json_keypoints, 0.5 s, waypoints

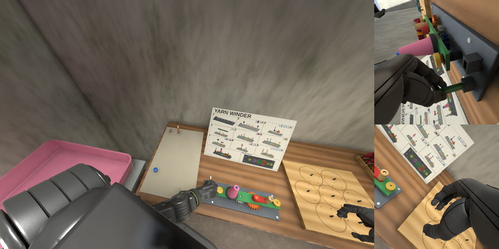R 403 -371 213, 1 0 -100, 90 43 1, 33, tips 12 16 104, 20 62 105, 5 62 105, -9 34 55, -18 33 50. L 363 51 70, 82 21 -54, -30 95 -9, 3, tips 12 -31 105, 21 -45 106, 6 -47 106, -9 -36 47, -18 -35 42. Base. Camera 121 38 699, 61 34 -72, 49 -87 0
{"right": {"points": [402.1, -371.2, 333.2, 378.7, -382.2, 213.0, 426.9, -359.5, 213.3], "thumb": [12.0, 16.4, 104.0], "index": [19.7, 62.1, 104.9], "middle": [5.3, 62.4, 104.9], "ring": [-8.7, 34.0, 55.4], "little": [-18.2, 33.0, 50.0]}, "left": {"points": [265.1, 26.0, 135.3, 359.6, 61.5, 69.4, 366.4, 39.9, 71.5], "thumb": [12.1, -30.7, 104.9], "index": [20.7, -45.3, 106.5], "middle": [5.6, -46.7, 105.6], "ring": [-8.7, -36.0, 47.2], "little": [-18.4, -35.2, 42.4]}, "base": [0.0, 0.0, 0.000]}

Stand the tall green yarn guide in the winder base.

{"right": {"points": [402.7, -370.0, 333.3, 379.1, -381.6, 213.2, 427.5, -358.8, 213.4], "thumb": [12.1, 16.6, 104.0], "index": [19.6, 62.1, 104.9], "middle": [5.3, 62.4, 104.8], "ring": [-8.8, 33.8, 54.6], "little": [-17.5, 33.3, 49.1]}, "left": {"points": [264.7, 26.7, 134.9, 357.3, 67.4, 68.1, 368.0, 33.9, 71.8], "thumb": [12.9, -24.3, 105.0], "index": [19.7, -55.9, 106.4], "middle": [5.6, -53.6, 105.7], "ring": [-8.7, -36.0, 48.2], "little": [-18.4, -34.2, 45.4]}, "base": [0.0, 0.1, 0.000]}
